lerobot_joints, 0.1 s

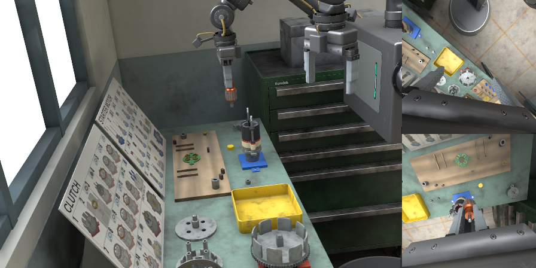R joints 134 17 -118 100 -70 39 -10, 506 -151 1058, 0 0 -100, 0 -100 0, 20. L joints 162 41 -113 130 -78 58 -157, 319 271 1160, 0 0 -100, -47 88 0, 110. Torso joints 637. Base. Camera 637 1266 1490, -2 -92 -39, -99 6 -10
{"right_j1.pos": 134.2, "right_j2.pos": 16.9, "right_j3.pos": -117.7, "right_j4.pos": 100.2, "right_j5.pos": -69.7, "right_j6.pos": 38.9, "right_j7.pos": -10.2, "right_grip.pos": 18, "left_j1.pos": 162.3, "left_j2.pos": 40.6, "left_j3.pos": -112.7, "left_j4.pos": 129.8, "left_j5.pos": -77.5, "left_j6.pos": 58.0, "left_j7.pos": -157.3, "left_grip.pos": 100, "t1.pos": 636.9, "forward.pos": 0.0, "left.pos": 0.0, "turn_left.pos": 0.0}

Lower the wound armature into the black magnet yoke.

{"right_j1.pos": 133.1, "right_j2.pos": 15.0, "right_j3.pos": -112.1, "right_j4.pos": 106.4, "right_j5.pos": -68.2, "right_j6.pos": 37.3, "right_j7.pos": 0.4, "right_grip.pos": 0, "left_j1.pos": 162.5, "left_j2.pos": 40.5, "left_j3.pos": -112.7, "left_j4.pos": 129.6, "left_j5.pos": -77.7, "left_j6.pos": 58.1, "left_j7.pos": -157.5, "left_grip.pos": 100, "t1.pos": 635.5, "forward.pos": 0.1, "left.pos": 0.0, "turn_left.pos": 0.0}
